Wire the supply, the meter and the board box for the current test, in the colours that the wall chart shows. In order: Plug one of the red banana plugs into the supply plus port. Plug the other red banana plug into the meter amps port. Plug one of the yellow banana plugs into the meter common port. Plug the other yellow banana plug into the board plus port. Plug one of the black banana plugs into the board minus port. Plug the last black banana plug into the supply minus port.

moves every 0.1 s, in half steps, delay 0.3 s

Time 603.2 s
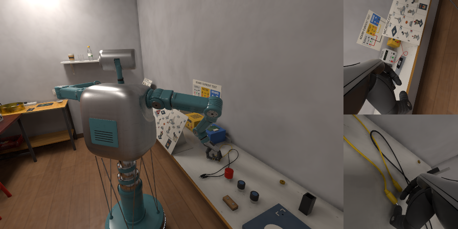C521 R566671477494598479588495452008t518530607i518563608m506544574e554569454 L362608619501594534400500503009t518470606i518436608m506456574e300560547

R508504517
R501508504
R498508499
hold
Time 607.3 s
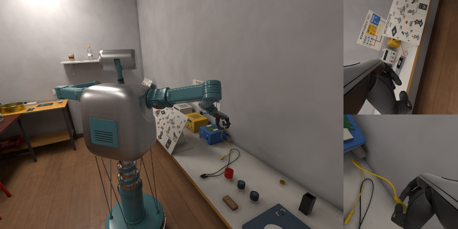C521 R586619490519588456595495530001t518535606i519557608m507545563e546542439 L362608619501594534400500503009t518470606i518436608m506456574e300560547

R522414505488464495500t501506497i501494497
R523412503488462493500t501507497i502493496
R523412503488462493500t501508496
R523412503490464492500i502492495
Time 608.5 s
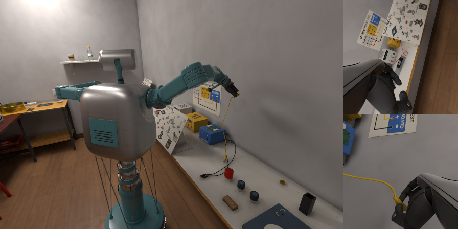C521 R602563494565571472542497591000t518535606i518556608m507545562e524523423 L362608619501594534400500503009t518470606i518436608m506456574e300560547

R523416501495464487500
R523422501495466487500
R519438502495472489500
R515454501496480493500
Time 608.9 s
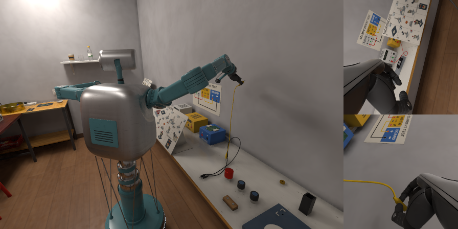C521 R607545494576564489516497599000t518535606i518556608m507545562e525527421 L362608619501594534400500503009t518470606i518436608m506456574e300560547

R508476500497490497500
hold
R500500500500500498500t501507497i502492496
Rt500504499i501495497
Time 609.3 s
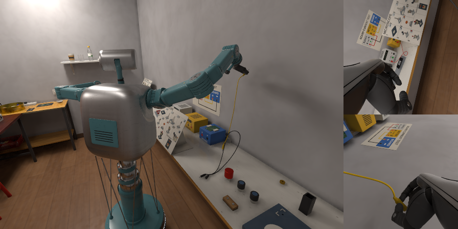C521 R612531495581558504495500600000t518535606i518556608m507545562e531532424 L362608619501594534400500503009t518470606i518436608m506456574e300560547

Rt500503499
Rm500500501
Ri501496497
hold
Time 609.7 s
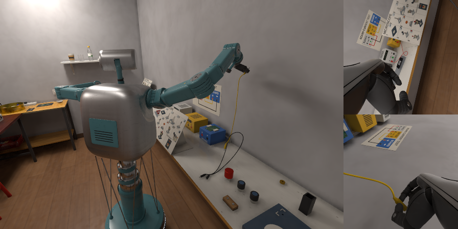C521 R612530495582557505494500600000t518535606i519556608m507545562e532533424 L362608619501594534400500503009t518470606i518436608m506456574e300560547

R496484501
R491462504501500496500
R485442506501500494500
R483430506501500494500e493466512
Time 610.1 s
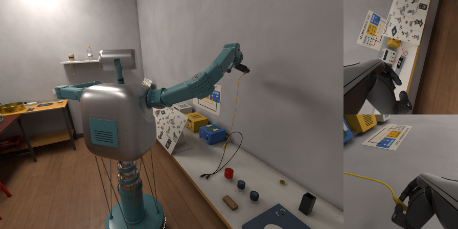C521 R612530495582557505494500600001t517534606i519556608m507545563e532532424 L362608619501594534400500503009t518470606i518436608m506456574e300560547

R481424507500500492500e489460515
R481424507502500491500t501505498i501495498e490462517
R481424508502500491500t501506497i501494497e488464519
R481424508502500491500t501507497
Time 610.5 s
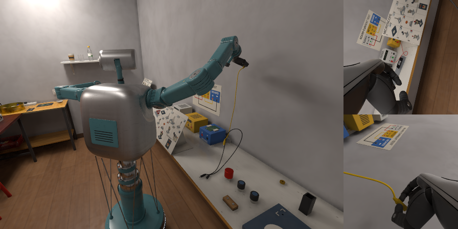C521 R609519496584554505494500600001t517535606i519556608m507545563e531528426 L362608619501594534400500503009t518470606i518436608m506456574e300560547

R483432506501500494500t501508497i501493496
R487446505501500494500t501508496i501492495
R493468504t501508496m500500499
R498486500t501507497i501492496
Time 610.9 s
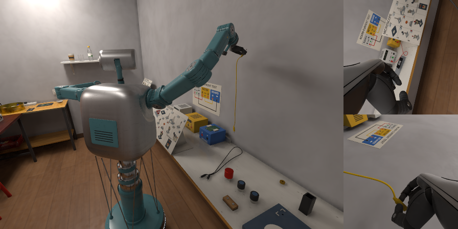C521 R606503498587549505494500600001t518535606i519556608m507545563e528520430 L362608619501594534400500503009t518470606i518436608m506456574e300560547

Rt501504498i501495497
R500500500t501503499i501496498
Rm500500501
hold
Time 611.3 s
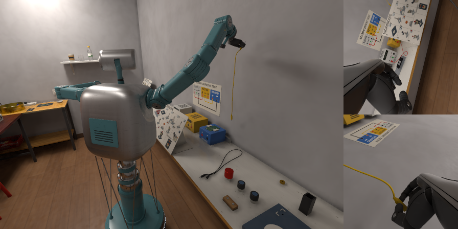C521 R604495499588547505494500600000t518535606i519556608m507545563e527516433 L362608619501594534400500503009t518470606i518436608m506456574e300560547

hold
R494524499
R486550501
R482568502e492534459 L500500500
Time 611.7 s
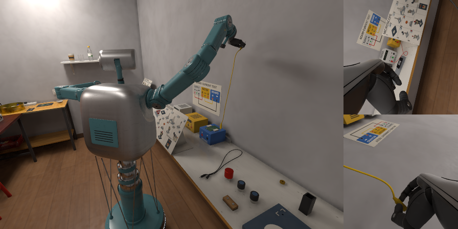C521 R604495498588547505494500600001t518535606i519556608m507545563e527516433 L362608619501594534400500503009t518470606i518436608m506456574e300560547

R480574503t501505498i501495497e488534458
R478576503t500506497i501494496e486534460
R476578504t500507497i501493496e485534464
R478578503t500508497e482530467
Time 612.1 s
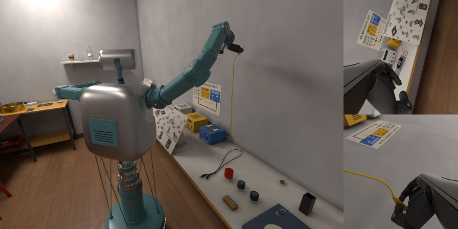C521 R601504499588546505494500600001t518535606i519556608m507545563e527521427 L362608619501594534400500503009t518470606i518436608m506456574e300560547

R478578503t501508496i502492495m500500499e491538471
R481576505t501509496i502491495e500546475
R483574506e499538480
R486568510
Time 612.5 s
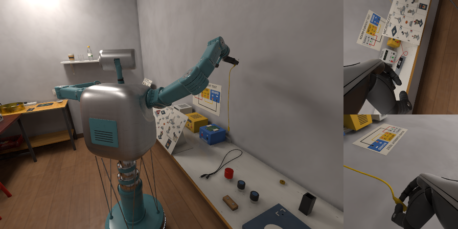C521 R597520499588546505494500600001t518535606i519556608m507545563e523528419 L362608619501594534400500503009t518470606i518436608m506456574e300560547

R489564513
R490562517
R488560519499498502500t501507497i501492495
R478556530497492507500t501504499i500495497
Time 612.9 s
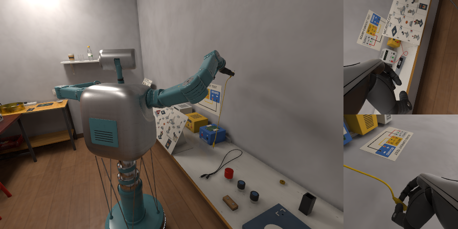C521 R593536501588546505494500600000t518536606i519556608m507545562e522535415 L362608619501594534400500503009t518470606i518436608m506456574e300560547

R467552543496484511500t501503499
R455548554495478514500m500500501
R450546559493474516500
R449544561494472518500i501496497
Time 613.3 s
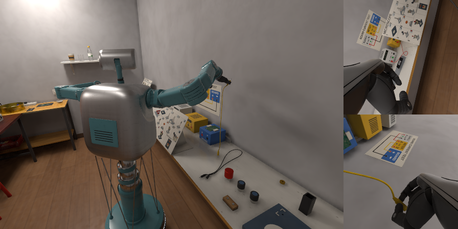C521 R590548505587548507492500600000t518535606i519556608m507545562e523537414 L362608619501594534400500503009t518470606i518436608m506456574e300560547

R449542561494472518500
R447542562496472517500
R447542562495472515500
R449544561493474516500
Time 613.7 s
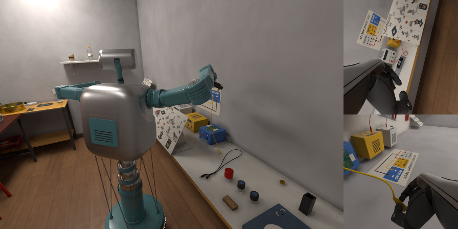C521 R580559518579558520474503597001t518535607i519556608m507545563e528538418 L362608619501594534400500503009t518470606i518436608m506456574e300560547

R451546563494476518500
R454550564492478518500
R456554564492482518500
R460560565492486518500
